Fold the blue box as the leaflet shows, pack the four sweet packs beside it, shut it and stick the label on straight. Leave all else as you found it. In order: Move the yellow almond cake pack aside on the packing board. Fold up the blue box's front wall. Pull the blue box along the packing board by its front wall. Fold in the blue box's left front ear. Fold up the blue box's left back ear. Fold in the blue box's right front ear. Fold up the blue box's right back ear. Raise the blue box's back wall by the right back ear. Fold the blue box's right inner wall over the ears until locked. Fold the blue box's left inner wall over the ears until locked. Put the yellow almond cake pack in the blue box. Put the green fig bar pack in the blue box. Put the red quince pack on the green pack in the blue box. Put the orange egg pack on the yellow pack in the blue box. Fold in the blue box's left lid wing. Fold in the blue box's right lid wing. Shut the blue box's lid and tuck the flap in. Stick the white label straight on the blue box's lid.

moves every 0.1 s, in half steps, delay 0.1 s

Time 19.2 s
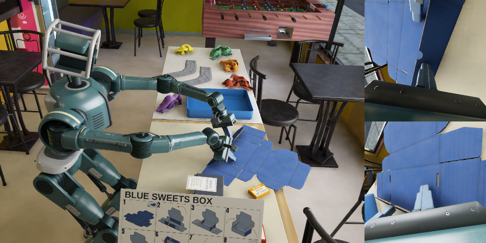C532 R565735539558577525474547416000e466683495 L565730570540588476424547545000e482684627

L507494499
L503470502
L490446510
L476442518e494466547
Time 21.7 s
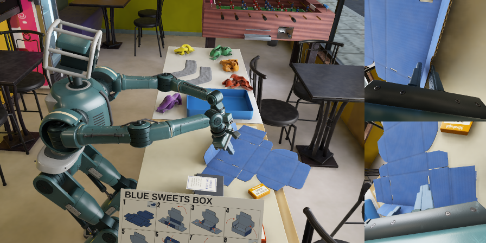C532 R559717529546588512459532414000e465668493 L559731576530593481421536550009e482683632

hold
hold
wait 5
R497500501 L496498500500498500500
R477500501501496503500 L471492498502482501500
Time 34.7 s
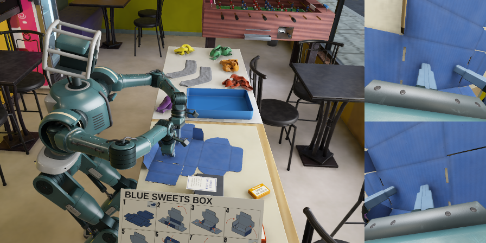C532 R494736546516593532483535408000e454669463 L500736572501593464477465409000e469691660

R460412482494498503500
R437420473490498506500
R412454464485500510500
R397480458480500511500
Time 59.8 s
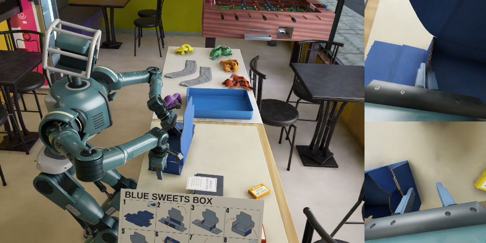C532 R483728508505598520479521404053e432663442 L506735584563576486478500402002e464690667

R501520494488500505500 L511526497
R501538487475500507500 L511528497
R499550486473500507500
R500548491476500505500
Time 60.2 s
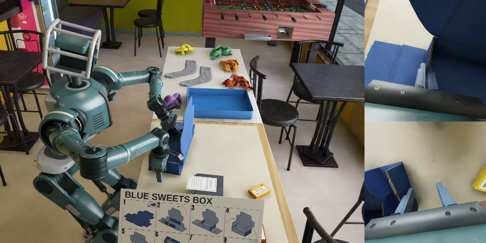C532 R483733506503600510479510403053e435662444 L506735584563576486478500403003e464690667

R502532504
R507512516
R508492518504500500500
R508474518510500499500
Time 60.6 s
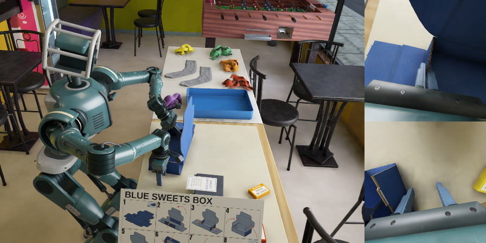C532 R483737507501600501479501402053e440662448 L506735584563576486478500403002e464690667

R506460517513500498500
R507460520514500496500
R508472518511500497500
R505486515 L509530496
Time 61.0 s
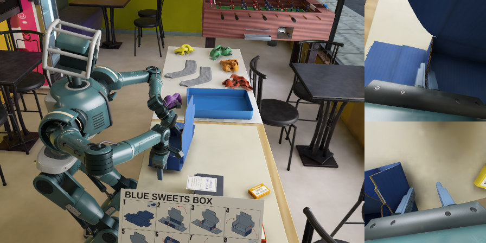C532 R484731509502600507478508403052e439661447 L506734584563576483477498403003e463690668

Re499492502
hold
R504498509504498500500
hold
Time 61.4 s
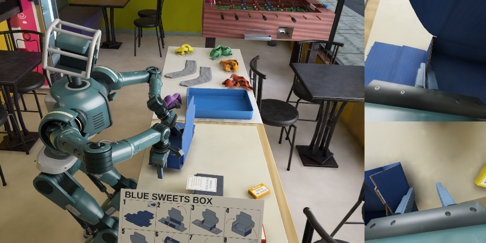C532 R484730510502600508478509403052e439660447 L506734584564575484477499403003e463690668

hold
hold
hold
hold
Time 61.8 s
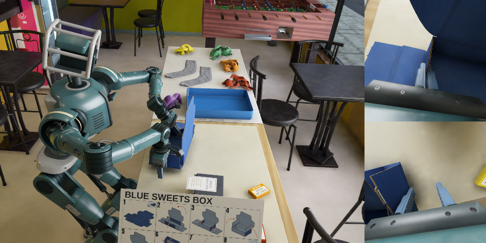C532 R484730510502600509478509403053e439660447 L506734584564575485477499403003e463690668

hold
hold
hold
hold
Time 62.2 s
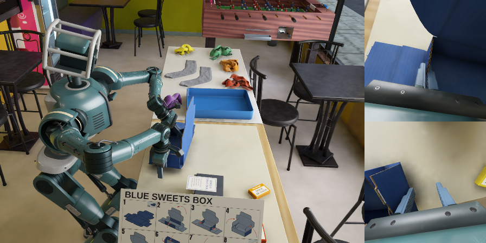C532 R484729510502600509479509403053e439660447 L506734584564575485478500403003e464690667

hold
hold
hold
hold
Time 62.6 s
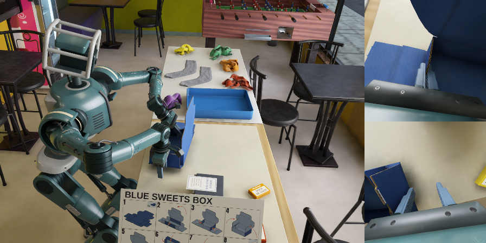C532 R484729510503600509479510403053e439660447 L506734584564575486478500403003e464690667

hold
R509488517524498491500
R514476531545498482500
R521472540555498476500
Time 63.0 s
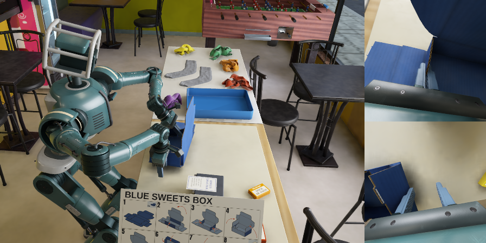C532 R485727513508597523480524405053e434663443 L506734584564575485477500403003e464690668

R525472544555496472500
R530478549551494467500
R533484556541494464500e479528484
R538488558519496463500
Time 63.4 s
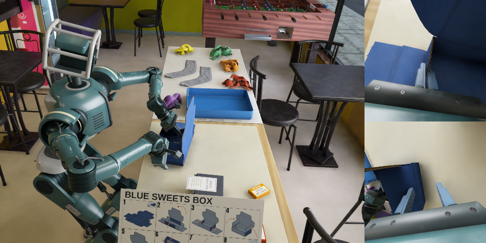C532 R489723521525582552491556417053e427669437 L506734584565575485478500403003e464690667

R537492556497500461492
R534498554474506465500
R527510545458514469494
R515530527443526470500
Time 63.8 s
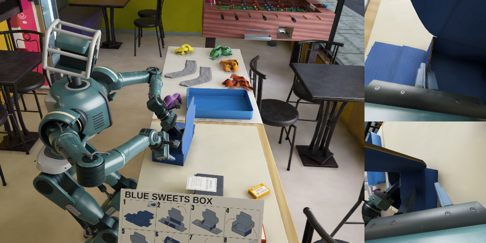C532 R495721533546576546505550413044e433667441 L506734584565575486478500403003e464690667

R501546507439536470490
R496548495450534471500
R499544490463528476500
R501544489467526488500
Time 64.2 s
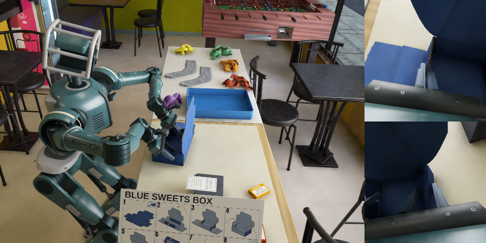C532 R495728535569572502490513401034e453663463 L506734584565575486478500402002e464690667

R504540493467528497466
R502524492477520503500
R501510487491508504500
R501506482499502502500
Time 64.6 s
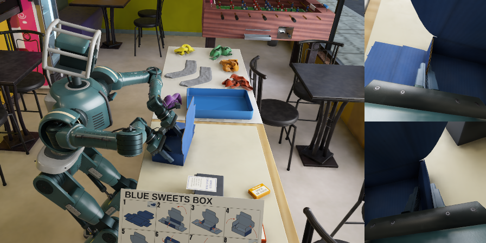C532 R495731535570570485479500402025e459664474 L506734584565575486478500402002e464690667

R500502479
hold
hold
hold
